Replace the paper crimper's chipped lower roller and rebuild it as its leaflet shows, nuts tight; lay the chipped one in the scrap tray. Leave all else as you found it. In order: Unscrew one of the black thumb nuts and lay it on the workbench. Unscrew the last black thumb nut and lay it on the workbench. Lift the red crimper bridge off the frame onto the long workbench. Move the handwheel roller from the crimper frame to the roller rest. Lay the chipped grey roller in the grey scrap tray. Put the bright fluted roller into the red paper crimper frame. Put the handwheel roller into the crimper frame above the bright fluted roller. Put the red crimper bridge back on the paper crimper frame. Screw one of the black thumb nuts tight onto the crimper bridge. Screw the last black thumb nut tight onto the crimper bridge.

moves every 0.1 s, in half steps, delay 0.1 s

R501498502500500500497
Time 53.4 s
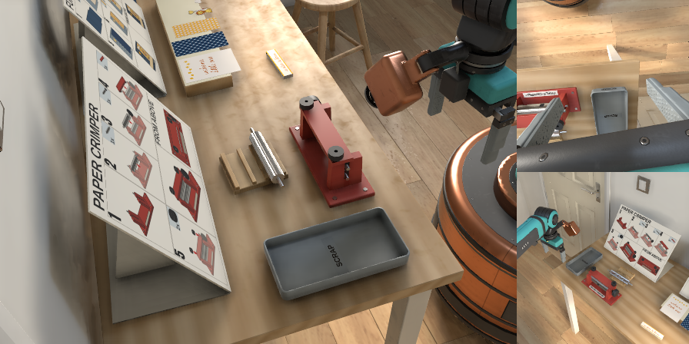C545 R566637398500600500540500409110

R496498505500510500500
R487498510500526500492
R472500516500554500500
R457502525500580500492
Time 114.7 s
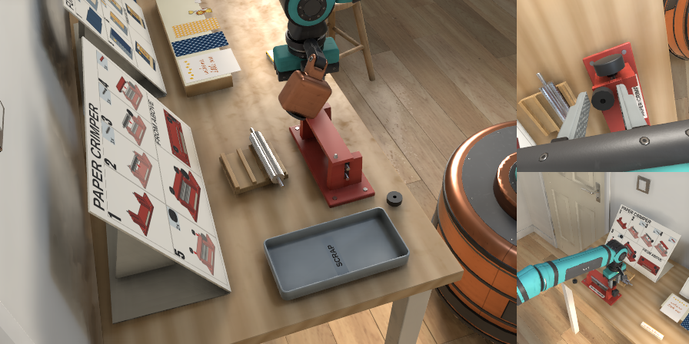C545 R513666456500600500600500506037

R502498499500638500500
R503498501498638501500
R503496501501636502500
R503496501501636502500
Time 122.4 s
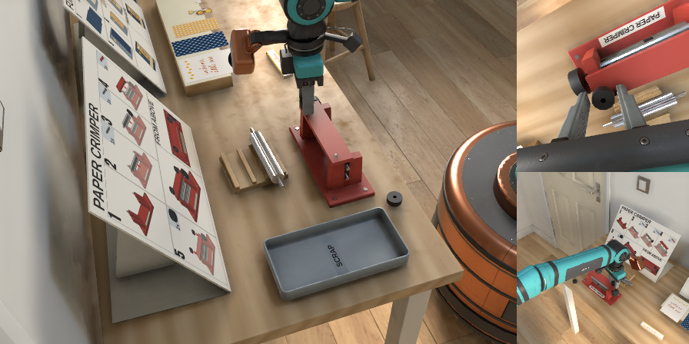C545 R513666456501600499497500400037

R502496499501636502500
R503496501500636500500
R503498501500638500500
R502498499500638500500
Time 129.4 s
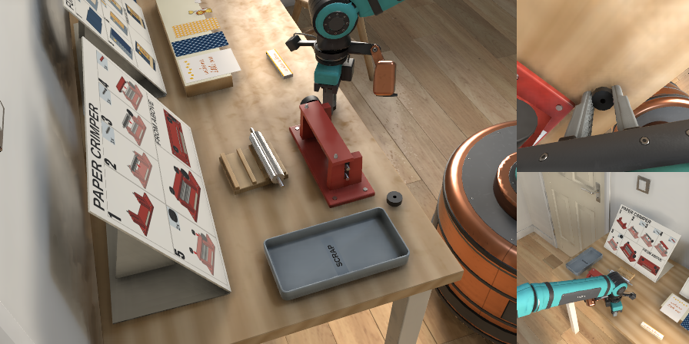C545 R527688479500600500530500595025

R502498499500500500515
hold
hold
hold
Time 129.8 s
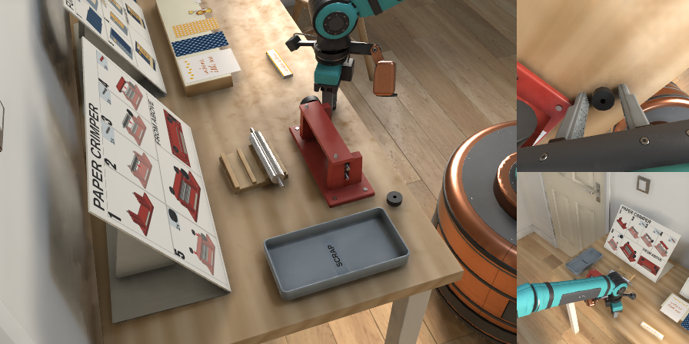C545 R527688479500600500530500595040

R502494499
R502476499
R502454499
R503426501
R503406498
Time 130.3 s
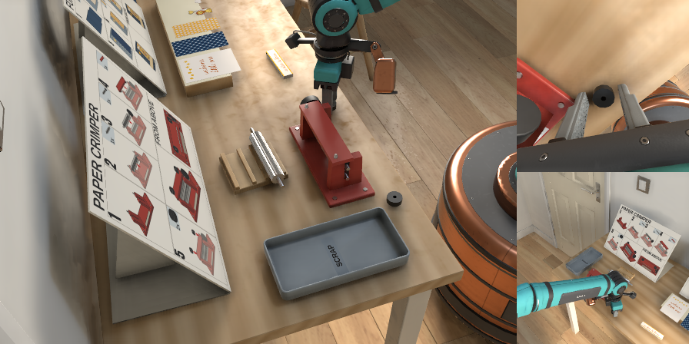C545 R527685479500600500530500595040

R500396488
R498396473498508501500
R495410447497534506500
R489428423493562511504
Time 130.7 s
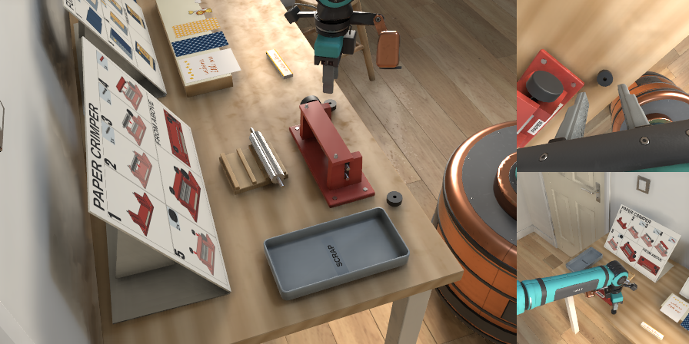C545 R527669478500600500531500595040

R486448397490586515500
R482468383487594517504
R481486377484594516500
R483504380483590515504
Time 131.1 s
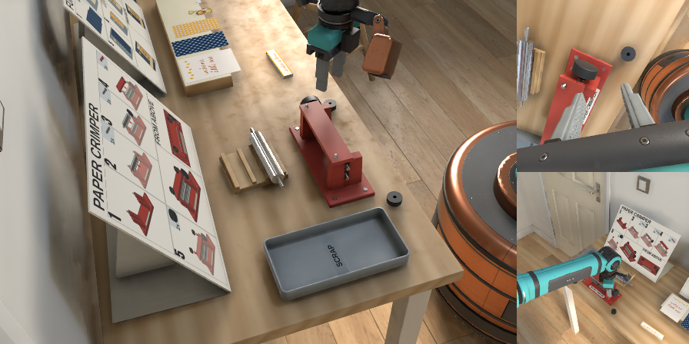C545 R524659463492600498567507574047

R485516400484576512500
R488524424485560511500
R490530451491538508500
R492534470
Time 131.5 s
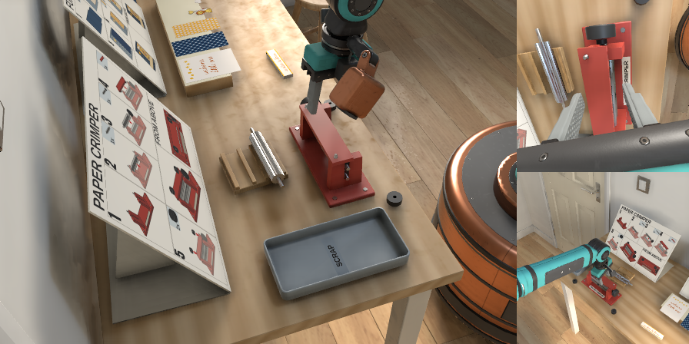C545 R521661445483599496592517535051

R494538485497506502500
R496536493
R499524498
R499510498500498500477
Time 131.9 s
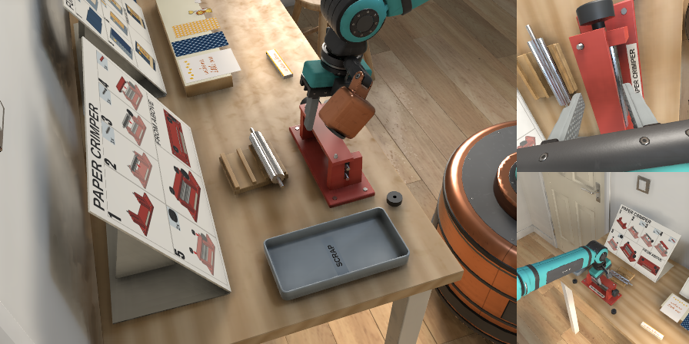C545 R520667441481598495594520526051

hold
R502498499500500500500
R503498501
R503494501
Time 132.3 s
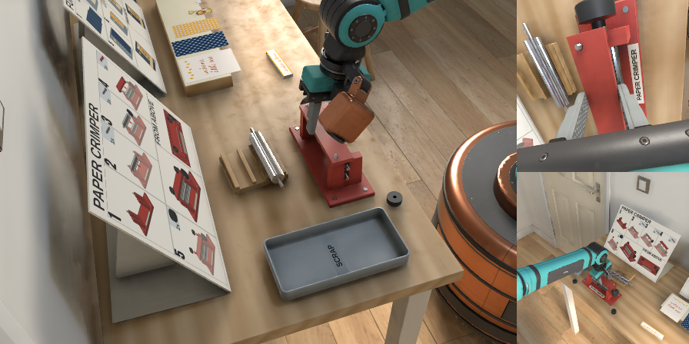C545 R519669441481598495594520527040

R503480501
R501464502
R501454502
R501456502
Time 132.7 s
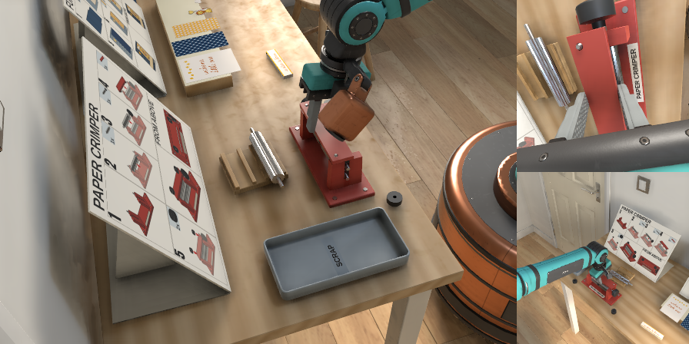C545 R520667441481598495594520527040

R502470499
hold
hold
hold
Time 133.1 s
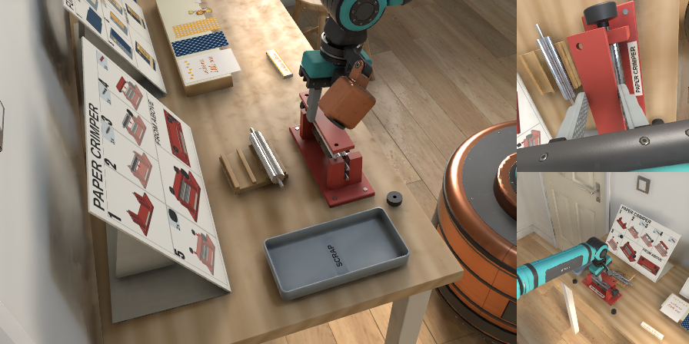C545 R519661441481598495594520527040

R497482511501500497500
R490470527501500495500
R474472559503500489500
R461486588505500481500
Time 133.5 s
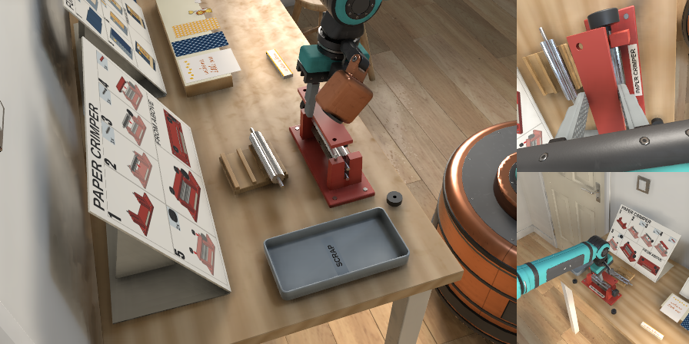C545 R518659443483598495595518527040

R451500610507500477500
R446504617508500474500
R445504620510500473500
R445504620510500473500
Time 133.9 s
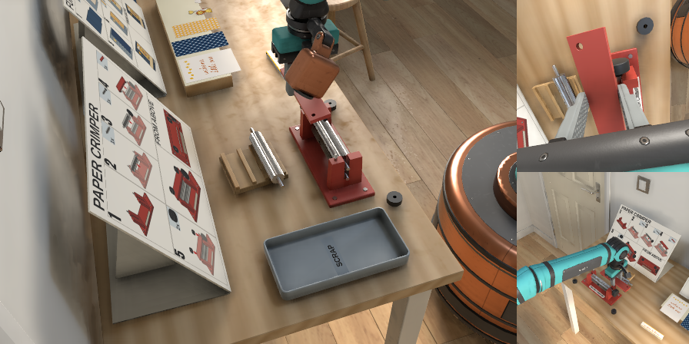C545 R510659461496600498596505527040

R447510619509500472500
R448516616509500472500
R453536609508500474500
R458560594508500479500
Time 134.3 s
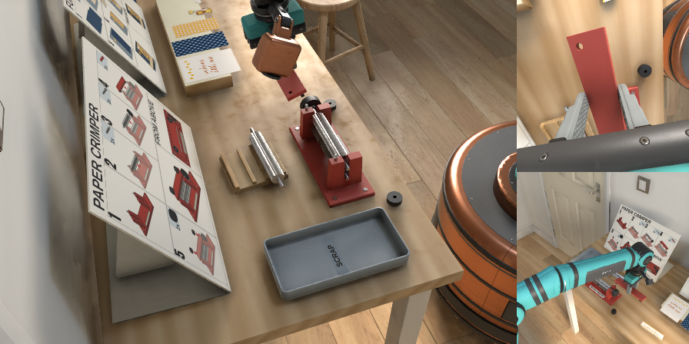C545 R501661481512599502595488527040

R471588566506500487500
R483602538
R494596517
R500578507502500499500
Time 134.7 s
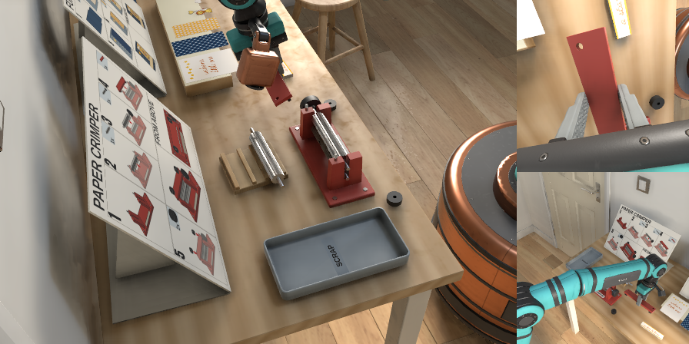C545 R496675492520598505594479527040

R501554502
R503538501
R502522499
hold
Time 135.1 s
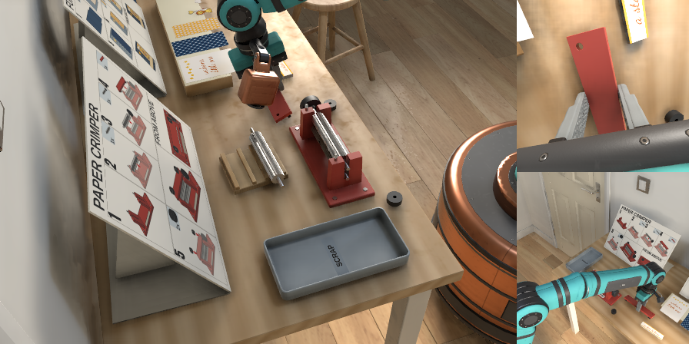C545 R496686493520598506594479527040

hold
hold
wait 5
R501498497500500500514
R501498497500500500511
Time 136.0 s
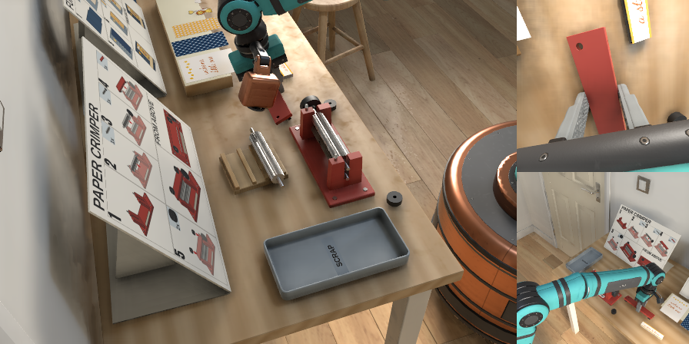C545 R496686493520598506594479527040

hold
R502500499
R502488499
R502466499
R503436498
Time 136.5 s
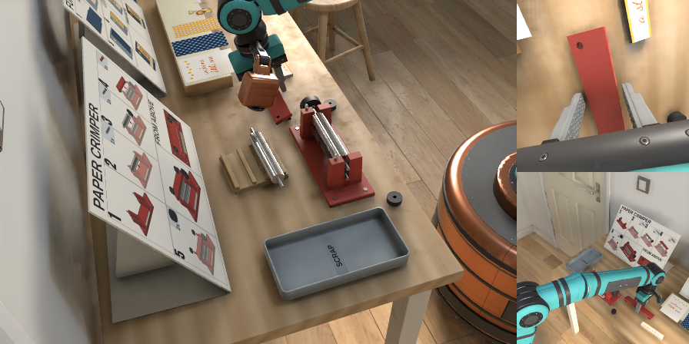C545 R496686493520598506594479527051

R507406496
R515396482498500508500
R528400460495500519500
R543418435490502534500
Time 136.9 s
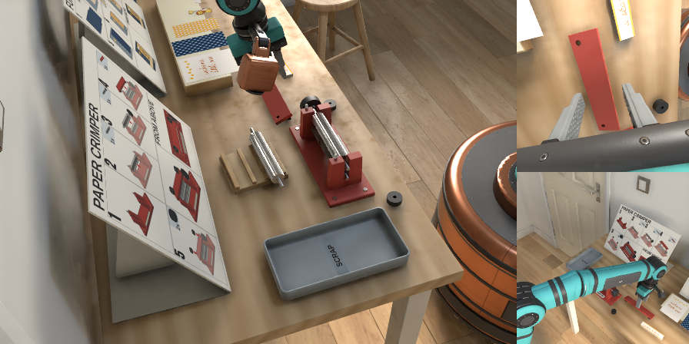C545 R496674492520598506594480527051

R558438413487502545500
R566456399485502553500
R571470389483502558500
R573484388482500560495
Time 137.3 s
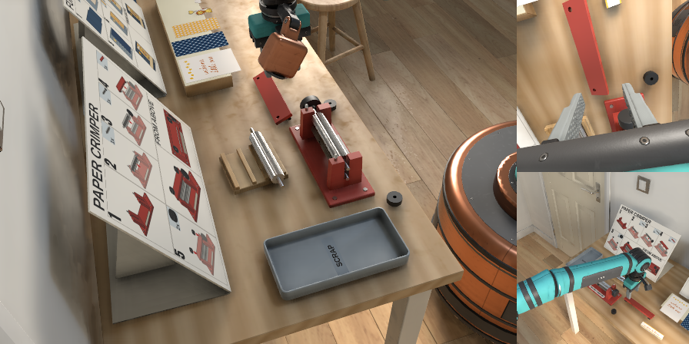C545 R504662479497600500596503526051

R575498387482500557500
R574512389483498554494
R571526391485498553500
R562532404485498550497
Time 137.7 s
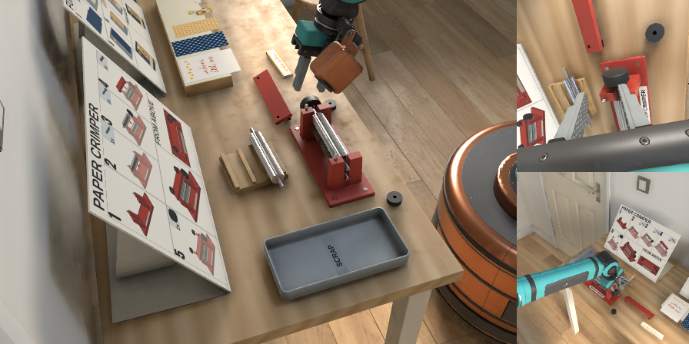C545 R516661460465593491590536524041

R548534421488498542500
R527534443489498529500
R506536462
R490538478497498506500
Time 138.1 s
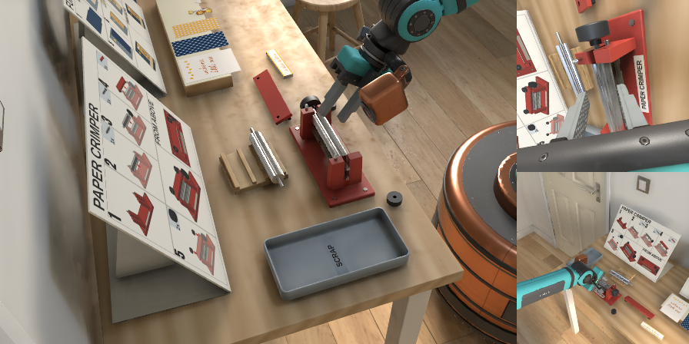C545 R524667446443581485578559522038

R481534488
R483526494
hold
R497504499500500500476
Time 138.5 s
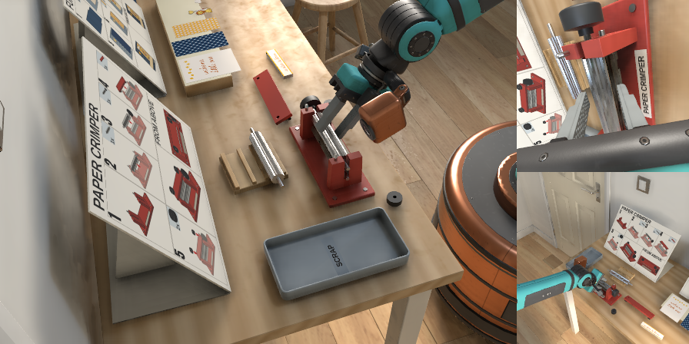C545 R522673443441579483576561522038

hold
hold
hold
R500490500
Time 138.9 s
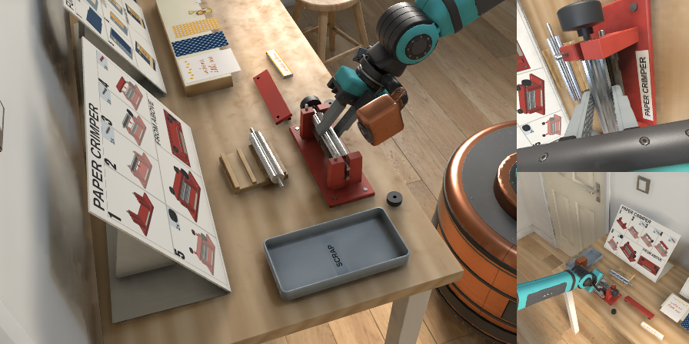C545 R521674443441579483576561522025

R500476500
R500460500
R503446501
R503446501
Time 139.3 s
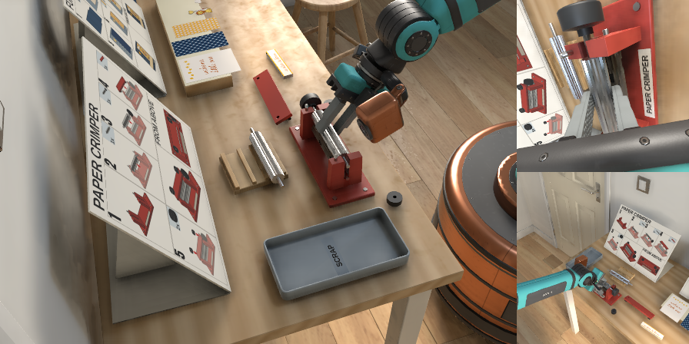C545 R521671442441579483576561522025

R503450501
R503464501
hold
hold
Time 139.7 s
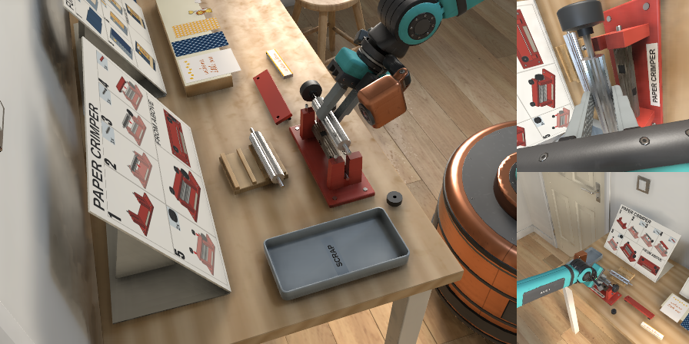C545 R521663442441579483576561522025

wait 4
R501496502
hold
hold
R493480500501500497500
R477464497502500492500
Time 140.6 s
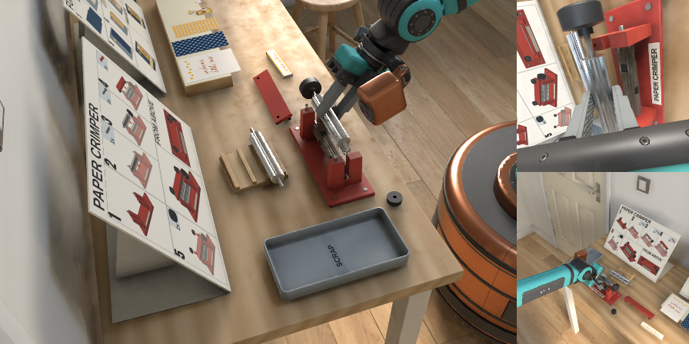C545 R521662443441579483576561522025

R444464491507498477500
R412480484514496464500
R388500480517494453500
R380512478516496449500
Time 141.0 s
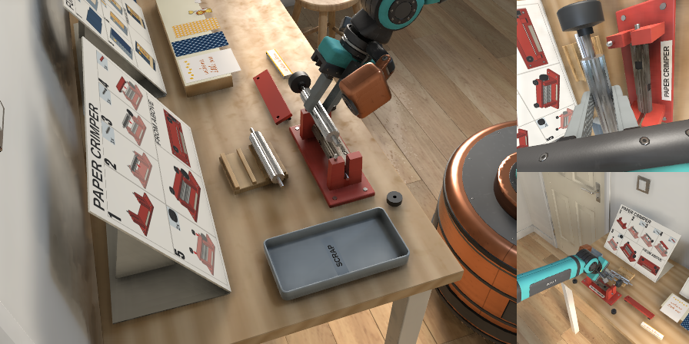C545 R514658442450585485582552524025

R380522478516496449500
R381536479517496450500
R391550480517496453500
R404560482514496457500
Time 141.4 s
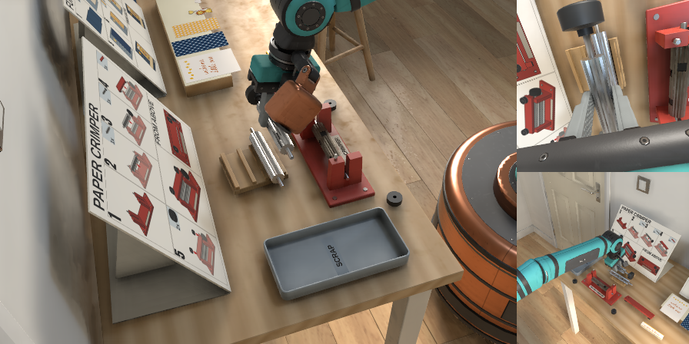C545 R493661438478597493593523530025

R429562486510498469500
R453562491506498483500
R477560497
R492554498
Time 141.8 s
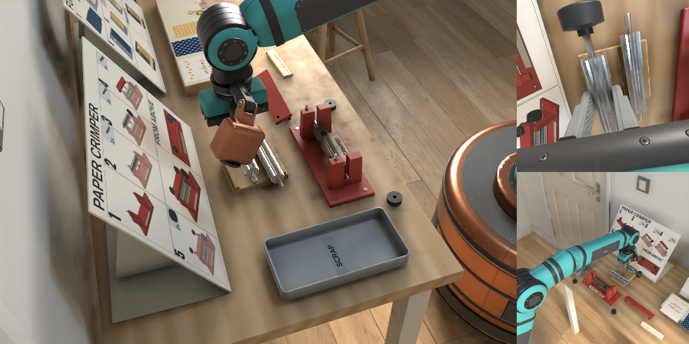C545 R479672435499600500595501533025

R500548500500500500500
R502538499
R502524499
hold
